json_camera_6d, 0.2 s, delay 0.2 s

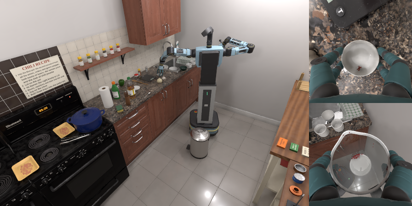R 925 -773 2449, -25 33 91, 87 -34 37, 112, tips 19 -67 128, 19 67 129, -19 60 133, -19 -62 132. L 78 -427 2501, -14 86 48, -33 -50 80, 72, tips 19 44 131, 19 -44 131, -19 -46 131, -19 44 131. Base. Camera 1984, -10 -82 -56
{"right": {"position": [0.925, -0.773, 2.449], "rotation": [-0.432, -0.880, 0.198, 0.865, -0.343, 0.366], "gripper": 0.112, "thumb": [0.019, -0.067, 0.128], "index": [0.019, 0.067, 0.129], "middle": [-0.019, 0.060, 0.133], "ring": [-0.019, -0.062, 0.132]}, "left": {"position": [0.078, -0.427, 2.501], "rotation": [-0.933, 0.044, -0.357, -0.329, -0.501, 0.800], "gripper": 0.072, "thumb": [0.019, 0.044, 0.131], "index": [0.019, -0.044, 0.131], "middle": [-0.019, -0.046, 0.131], "ring": [-0.019, 0.044, 0.131]}, "base": [0.000, 0.000, 0.000]}

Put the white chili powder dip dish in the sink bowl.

{"right": {"position": [0.926, -0.773, 2.448], "rotation": [-0.432, -0.880, 0.198, 0.865, -0.343, 0.366], "gripper": 0.102, "thumb": [0.018, -0.048, 0.133], "index": [0.020, 0.037, 0.134], "middle": [-0.017, 0.001, 0.129], "ring": [-0.017, -0.001, 0.129]}, "left": {"position": [0.079, -0.427, 2.500], "rotation": [-0.933, 0.044, -0.357, -0.329, -0.501, 0.800], "gripper": 0.051, "thumb": [0.019, 0.013, 0.125], "index": [0.019, 0.002, 0.119], "middle": [-0.019, 0.001, 0.119], "ring": [-0.019, -0.002, 0.119]}, "base": [0.000, 0.000, 0.000]}
